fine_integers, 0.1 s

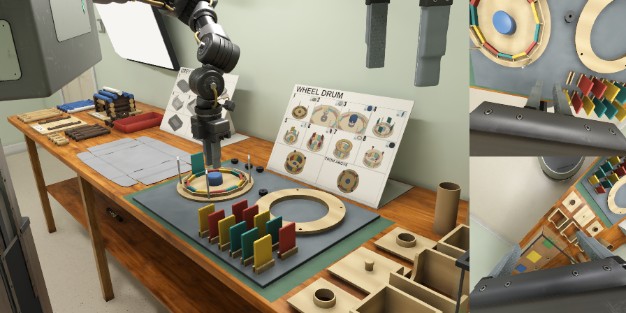R 540 -284 471, 0 0 -100, 0 100 0, 110. L 343 302 151, 0 0 -100, 54 -84 0, 22. Base. Camera 319 -732 552, 7 93 -35, 99 -10 -6
54019,-28442,47136,-9,-31415,7,11000,34314,30222,15051,-30091,-8872,20,2174,0,0,0

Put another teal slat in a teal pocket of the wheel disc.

53971,-28441,47155,-9,-31417,-4,11000,35142,24729,14737,-30093,-8875,41,2174,-3,0,1
